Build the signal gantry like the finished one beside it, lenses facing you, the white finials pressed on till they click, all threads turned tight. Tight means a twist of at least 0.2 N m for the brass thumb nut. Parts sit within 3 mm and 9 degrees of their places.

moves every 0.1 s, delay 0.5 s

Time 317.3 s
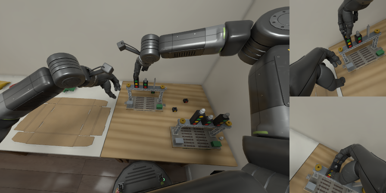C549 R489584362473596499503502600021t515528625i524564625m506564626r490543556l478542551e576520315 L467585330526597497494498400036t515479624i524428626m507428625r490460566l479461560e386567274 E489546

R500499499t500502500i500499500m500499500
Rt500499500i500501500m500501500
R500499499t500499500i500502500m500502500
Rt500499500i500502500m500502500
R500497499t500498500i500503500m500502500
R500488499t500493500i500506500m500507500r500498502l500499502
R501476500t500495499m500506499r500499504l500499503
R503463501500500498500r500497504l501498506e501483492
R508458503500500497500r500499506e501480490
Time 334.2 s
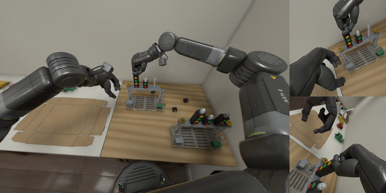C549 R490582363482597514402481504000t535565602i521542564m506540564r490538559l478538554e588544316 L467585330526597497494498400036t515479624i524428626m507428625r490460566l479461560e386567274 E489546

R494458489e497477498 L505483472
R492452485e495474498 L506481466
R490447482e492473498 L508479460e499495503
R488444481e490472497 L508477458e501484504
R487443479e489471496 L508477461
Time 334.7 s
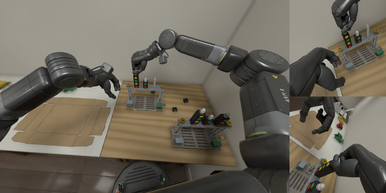C549 R490579363482597514402481504000t535565602i520542564m506540564r490538559l478538554e588543316 L467584328526597497494498400036t515479624i524428626m507428625r490460566l479461560e386566274 E489546

R487445477e488471495 L506481466
R486444476e485469494 L504488479
R486445476 L502495492
R485445475 L501499498
R485446474
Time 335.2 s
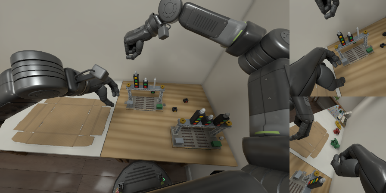C549 R485553355482597514402481504000t535565602i520542564m506540564r490538559l478538554e585530315 L470574310526597498494499400036t515479624i524428626m507428625r490460566l479461560e385561275 E489546

R485446474e479470489
R486447474e478469487
R487450475e477471486
R489458479
R493474488
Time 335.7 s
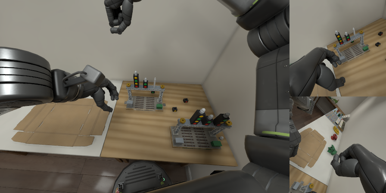C549 R478525343482597514402482504000t535565602i520542564m506540564r490538559l478538554e578515312 L472570303526597497494498400036t515479624i524428626m507428625r490460566l479461560e386556276 E489546

R498490495
hold
R502499500
hold
hold
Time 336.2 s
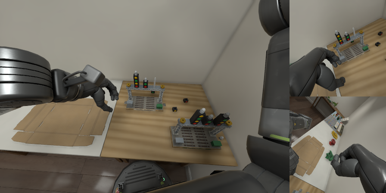C549 R471501332482597514402482504000t535565602i520542564m506540564r490538559l478538554e567500306 L472569303526597497494498400036t515479624i524428626m507428625r490460566l479461560e386556277 E489546

hold
hold
L502498499
R502500499
hold
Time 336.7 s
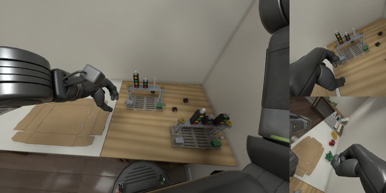C549 R471500332482597514402481504000t535565602i520542564m506540564r490538559l478538554e565499305 L472569303526597497494498400036t515479624i524428626m507428625r490460566l479461560e386556276 E489546

hold
hold
hold
B499500496
B499501489
B498503480
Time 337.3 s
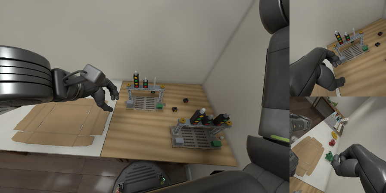C549 R471501332482597514402481504000t535565602i520542564m506540564r490538559l478538554e566499305 L472569303526597497494498400036t515479624i524428626m507428625r490460566l479461560e386556277 E489546

B496504472
B495505464
B494506456
R501498498 B494507450
B493507442
B492508437
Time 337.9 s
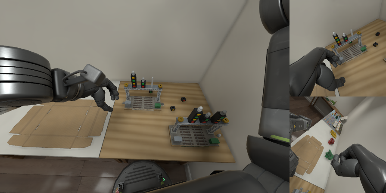C549 R471501332482597514402481504000t535565602i520542564m506540564r490538559l478538554e565499306 L472569303526597497494498400036t515479624i524428626m507428625r490460566l479461560e386556276 E489546

B491509430
B491510426
B491510421
B490511419
B490511416
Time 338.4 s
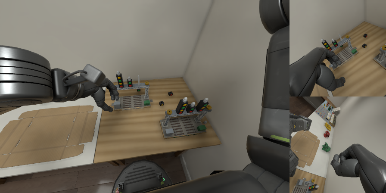C549 R471501332482597514402482504000t535565602i520542564m506540564r490538559l478538554e564499307 L472569303526597497494498400036t515479624i524428626m507428625r490460566l479461560e386556275 E489546

B489512413
B490512413
B489512413
B490511413
B489511415
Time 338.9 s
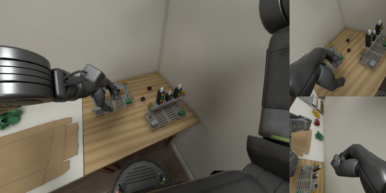C549 R471501332482597514402481504000t535565602i520542564m506540564r490538559l478538554e563499308 L472569303526597497494498400036t515479624i524428626m507428625r490460566l479461560e385556274 E489546

B490511416
B490511419
B491510423
B491510428
B492509434
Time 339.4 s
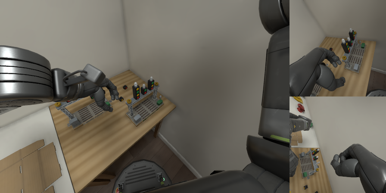C549 R471501332482597514402481504000t535565602i520542564m506540564r490538559l478538554e563499308 L472569303526597497494498400036t515479624i524428626m507428625r490460566l479461560e385556274 E489546

B492508440
B493507445
B494506451
B495505459
B496504467
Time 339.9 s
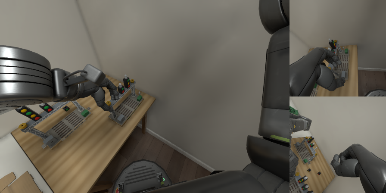C549 R471501332482597514402481504000t535565602i520542564m506540564r490538559l478538554e564499308 L472569303526597497494498400036t515479624i524428626m507428625r490460566l479461560e386556275 E489546

B497503476
B498502484
B499501492
hold
hold
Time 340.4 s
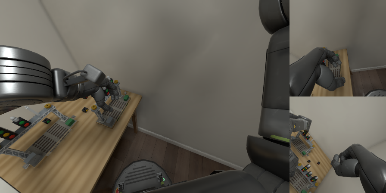C549 R471501332482597514402481504000t535565602i520542564m506540564r490538559l478538554e565499307 L472569303526597497494498400036t515479624i524428626m507428625r490460566l479461560e386556276 E489546

hold
E510499
E534499
E567497
E601496
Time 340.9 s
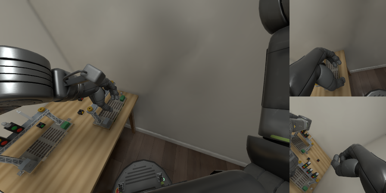C549 R471501332482597514402481504000t535565602i520542564m506540564r490538559l478538554e565499306 L472569303526597497494498400036t515479624i524428626m507428625r490460566l479461560e387556277 E489546

E628495
E644494
E648494
E638495
E616496
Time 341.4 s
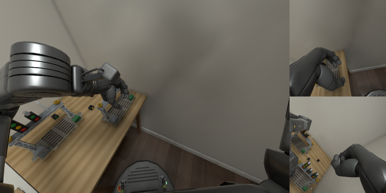C549 R487501335485597516404481519000t535565602i520542564m506540564r490538559l478538554e576499294 L484569306525597493478498402036t515479624i524428626m507428625r490460566l479461560e395556294 E498545

E584497
hold
hold
hold
hold
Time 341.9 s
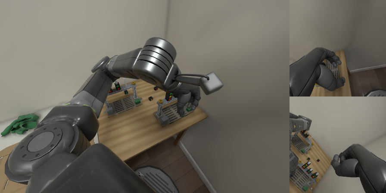C546 R560502317499597523441481578000t535565602i520542564m506540564r490538559l478538554e600500227 L539570298514597478419498441036t515479624i524428626m507428625r490460566l479461560e464557347 E539544

hold
hold
hold
L496499510500496501500t500505501i500495500m500495500
L492499523500492502500t500507501i500493500m500492500
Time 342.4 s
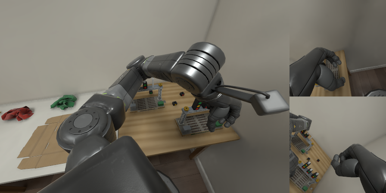C545 R578502301504597522460481590000t535565602i520542564m506540564r490538559l478538554e597501205 L553571287509597476408498461036t515479624i524428626m507428625r490460566l479461560e491557352 E552543

L488500537499487503500
L485501545499485503500m500497500
L482503551499482504500
L480505554499481504500i500499500
L480508553499481504500
L480511554500481505500
L482514553500481505500
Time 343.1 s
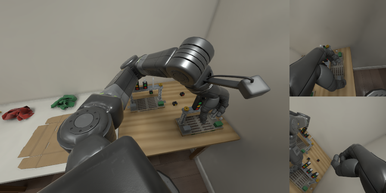C545 R578502301504597522460481590000t535565602i520542564m506540564r490538559l478538554e597501205 L550571298509597476414495449049t514485625i524421626m507420625r490460566l479461560e483557354 E552543

L485517553500481505500
L493520552499481504500
L502521551499481504500
L512523550500480504500
L521524547500480505500e524507503
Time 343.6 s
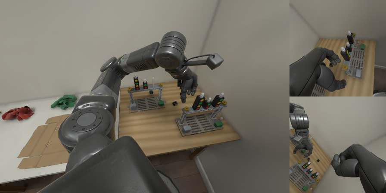C545 R578502301504597522460481590000t535565602i520542564m506540564r490538559l478538554e597501205 L540575326510597477436488424050t515486625i524420626m507420625r490460566l479461560e459559355 E552543

L528525544500481505500
L531526541500481504500
L532528539500481504500
L531530538500481504500
L530532537500481504500
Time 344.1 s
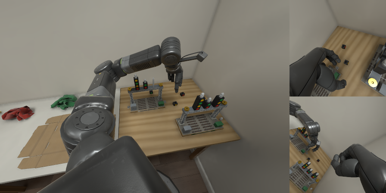C545 R578502301505597522460482590000t535565602i520542564m506540564r490538559l478538554e597501205 L540587353510597478466483408050t515486625i524420626m507420625r490460566l479461560e452561354 E552543

L528535535500480504500
L527538533500480504500
L526539531500481504500e549507486
L522537527501483503500e547504485
L517532520501486503500
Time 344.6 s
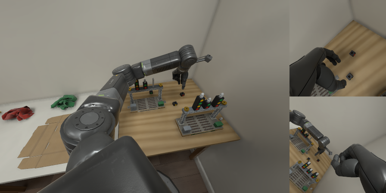C545 R578502301504597522460482590000t535565602i520542564m506540564r490538559l478538554e597501205 L554602375509597479500479402050t515486625i524420626m507420625r490460566l479461560e471567354 E552543

L511528512501490502500
L507521504
L503511500501498500500
hold
L501499498
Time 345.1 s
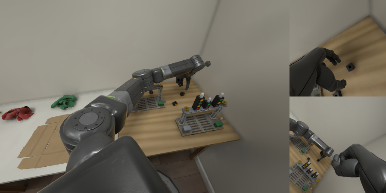C545 R578502301504597522460482590000t535565602i520542564m506540564r490538559l478538554e597501205 L565622392508598480533479408050t515486625i524420626m507420625r490460566l479461560e494571349 E552543

hold
hold
hold
hold
L501498498
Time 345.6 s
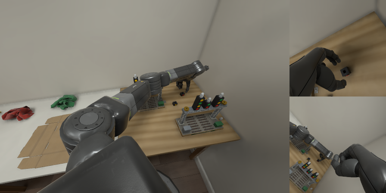C545 R578502301504597522460482590000t535565602i520542564m506540564r490538559l478538554e597501205 L567630395508598481540479411050t515486625i524420626m507420625r490460566l479461560e503573344 E552543

hold
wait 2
L499507499500503499500t500497500i500503500m500503500
L499515499500505499500t500495500i500505500m500505500
L498521499500504500500i500505500m500505500
L499519499t500495500i500505500m500505500
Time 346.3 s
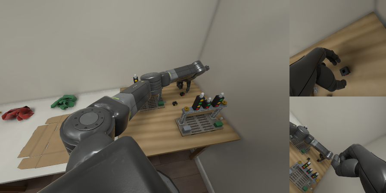C545 R578502301504597522460482590000t535565602i520542564m506540564r490538559l478538554e597501205 L568630394508598481539480410050t515486625i524420626m507420625r490460566l479461560e503573344 E552543

L499515499500501500500t500495500i500506500m500505500
L500509499t500494500i500506500m500505500
Lt500494500i500506500m500505500
Lt500494500i500506500m500505500
Lt500494500i500506500m500505500
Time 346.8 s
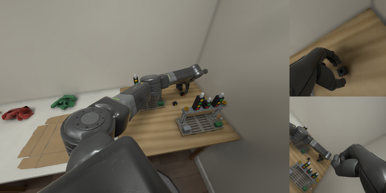C545 R578502301504597522460482590000t535565602i520542564m506540564r490538559l478538554e597501205 L568636394507598480535479409041t515482625i524425626m507425625r490460566l479461560e503575344 E552543

Lt500494500i500506500m500505500
Lt501497499i500502500m500501500
Lt501489497i499504498m499504498r500500498l500500499
Lt502481494i498508497m499507497r500500497l500500497
Lt502477493i498511497m499510496l501500497
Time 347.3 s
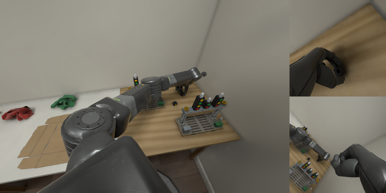C545 R578502301504597522460482590000t535565602i520542564m506540564r490538559l478538554e597501205 L568640394507598480534479408025t515474625i524434626m507433626r490460566l479461560e503577342 E552543

Lt502479493i499511497r500500497
L499492499t502479493i499512496m500510496r500500497l501499497
L499481499
L496466498r500500497l500500498
L492454496500502500500i498511497r500500497l500500498e483482513
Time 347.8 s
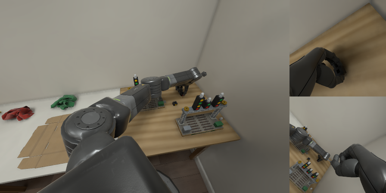C545 R578502301504597522460482590000t535565602i520542564m506540564r490538559l478538554e597501205 L568640394507598480534479408022t515472625i523435626m506435625r490460564l479461558e503577342 E552543

L487446496500503500500
L484443495500503500500r500499497l500499498
L482443494500503500500
L481442494500503500500
L479443493499503501500t503479493r499499499l500499499
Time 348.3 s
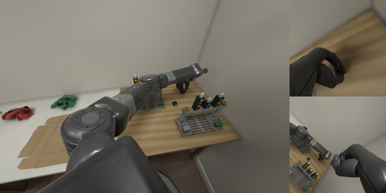C545 R578502301504597522460482590000t535565602i520542564m506540564r490538559l478538554e597501205 L567631394507598480534479408021t514471625i524436625m506435625r490460560l479461554e501575344 E552543

L477443493499503501500e481477508
L474446492500503500500e479477508
L470447491500503500500r500498499e474475507
L463453489500503500500e464473506
L455462488500503500500e454471505
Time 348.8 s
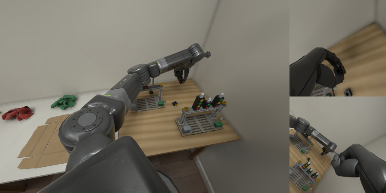C545 R578502301504597522460482590000t535565602i520542564m506540564r490538559l478538554e597501205 L558603392507598481529480407021t514471624i524436626m506435625r491459557l479460552e489566351 E552543

L448476486499503501500e446475502
L444489485499503501500e439486497
L443496485499503500500e441496493
L443498485499503500500e441501489
L453505486499503500500
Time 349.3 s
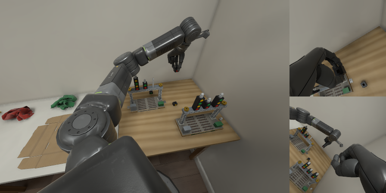C545 R578502301504597522460481590000t535565602i520542564m506540564r490538559l478538554e597501205 L543578388506598481524480405021t515471624i524436626m506435625r490457556l478459551e476554355 E552543

L468513490
L485518495500502501500
L495519498500501501500
L500515499
hold
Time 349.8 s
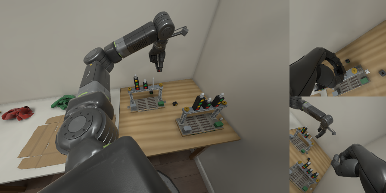C545 R578502301505597522460482590000t535565602i520542564m506540564r490538559l478538554e597501205 L515573381504598480519479404021t514471624i524436626m506435625r490457556l478459551e447547353 E552543

hold
hold
hold
L500500499500499500500
L499502499500498500500
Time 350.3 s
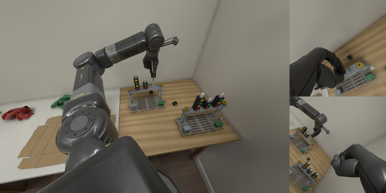C545 R578502301504597522460482590000t535565602i520542564m506540564r490538559l478538554e597501205 L509582379503598480517479404021t515471624i524436626m506435625r490457556l478459551e436550350 E552543

L499504499
L500504498
L500504498
L500505498
L500505499
L500505499
L500503499
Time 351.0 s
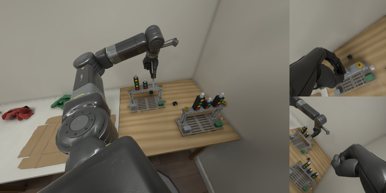C545 R578502301504597522460482590000t535565602i520542564m506540564r490538559l478538554e597501205 L508583379504598479519479404021t515471624i524436626m506435625r490457556l478459551e436550350 E552543

hold
hold
L499513498
L499527498
L499531499
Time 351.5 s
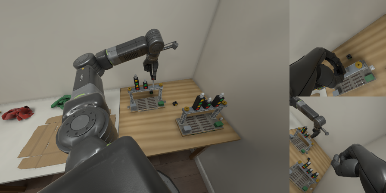C545 R578502301504597522460482590000t535565602i520542564m506540564r490538559l478538554e597501205 L509586379504598480519479404021t515471624i524436626m506435625r490457556l478459551e436551349 E552543

L500525499
L500519498
L500514498
L500507499
hold
